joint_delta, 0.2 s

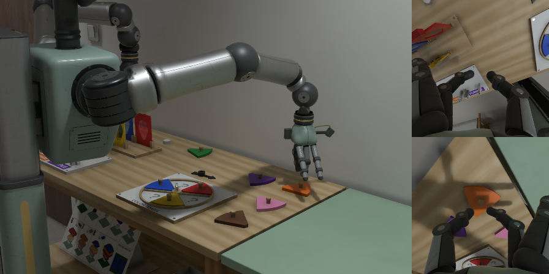R joints 103 5 -134 45 -66 39 -116, 701 -168 72, -1 0 -100, -34 -94 0, 23, tips 0 -21 145, 23 102 130, 0 19 147, -23 102 130. L joints 161 64 -142 135 -83 29 -137, 361 341 216, -1 -1 -100, -28 -96 1, 23, tips 0 21 145, 23 -98 134, 0 -19 146, -23 -101 131. Torso joints 625. Base. Camera -364 -1404 664, 48 82 -29, 86 -51 0

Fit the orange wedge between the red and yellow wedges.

R500504501504501497500499t500499499i500500499m500501500r500500499 L499498502501502501504501t500500500i500495495m500500500r500498498 B500500500
